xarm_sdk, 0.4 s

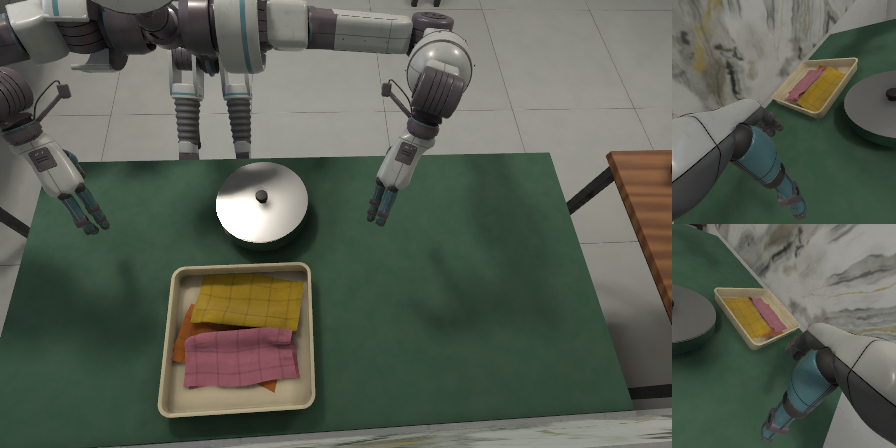R 559 -132 1020, 0 0 -100, 88 47 0, 119, tips 22 -14 152, 30 130 154, 6 130 155. L 550 526 1018, 0 0 -100, -90 44 0, 119, tips 21 14 151, 30 -129 154, 6 -130 155. Base. Camera 1017 345 1850, -42 7 -90, 4 100 5
right.set_servo_cartesian([559.0, -132.3, 1020.2, -180.0, -0.2, 118.0])
right.set_gripper_position(850)
right.move_thumb(21.8, -13.8, 151.9)
right.move_index(30.0, 129.7, 153.6)
right.move_middle(5.7, 129.9, 154.5)
left.set_servo_cartesian([549.7, 526.2, 1018.1, -180.0, -0.2, -116.3])
left.set_gripper_position(850)
left.move_thumb(21.0, 13.9, 151.2)
left.move_index(30.4, -129.2, 153.7)
left.move_middle(6.0, -130.2, 155.0)
base.move(0.0, 0.0, 0.0)

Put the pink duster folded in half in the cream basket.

finish()
